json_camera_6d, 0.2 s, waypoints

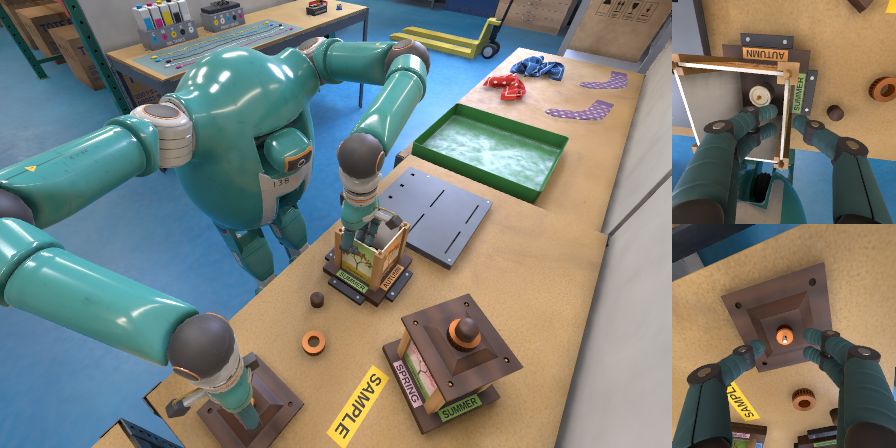R -157 302 544, 0 68 73, -59 -60 55, 42, tips 0 -30 145, 12 29 146, -12 29 146. L 51 41 680, 5 63 78, -60 64 -48, 17, tips 0 19 145, 12 -15 146, -12 -15 146. Base. Camera 647, 1 -68 -73
{"right": {"position": [-0.157, 0.302, 0.544], "rotation": [-0.810, 0.429, -0.401, -0.587, -0.595, 0.549], "gripper": 0.042, "thumb": [0.000, -0.030, 0.145], "index": [0.012, 0.029, 0.146], "middle": [-0.012, 0.029, 0.146]}, "left": {"position": [0.051, 0.041, 0.680], "rotation": [0.797, 0.443, -0.410, -0.602, 0.640, -0.478], "gripper": 0.017, "thumb": [0.000, 0.019, 0.145], "index": [0.012, -0.015, 0.146], "middle": [-0.012, -0.015, 0.146]}, "base": [0.000, 0.000, 0.000]}

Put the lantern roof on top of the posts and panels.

{"right": {"position": [-0.157, 0.302, 0.544], "rotation": [-0.811, 0.429, -0.399, -0.585, -0.587, 0.560], "gripper": 0.043, "thumb": [0.000, -0.031, 0.145], "index": [0.012, 0.029, 0.146], "middle": [-0.012, 0.029, 0.147]}, "left": {"position": [0.057, 0.011, 0.664], "rotation": [0.797, 0.443, -0.410, -0.602, 0.640, -0.477], "gripper": 0.049, "thumb": [0.000, 0.033, 0.145], "index": [0.012, -0.033, 0.146], "middle": [-0.012, -0.033, 0.147]}, "base": [0.000, -0.001, 0.000]}
